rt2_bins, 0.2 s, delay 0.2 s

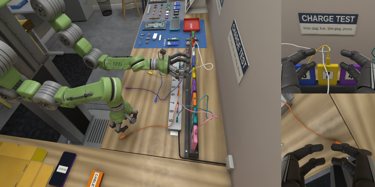R 495 -220 104, 2 0 -100, -55 -84 -1, 15, tips 18 -17 129, 18 14 129, -18 15 129, -18 -15 129. L 763 71 197, 100 -2 -1, -2 -100 -1, 58, tips 18 36 137, 18 -37 138, -18 -39 139, -18 38 139. Base. Camera 707 -532 756, -21 59 -78, 98 17 -14

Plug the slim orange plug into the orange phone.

0 125 125 119 127 127 179 212 128 128 128 128 128 128 128 128 128 128 128 128 112 128 127 128 157 128 126 128 128 128 128 128 128 128 128 128 128 128 128 128 128 128
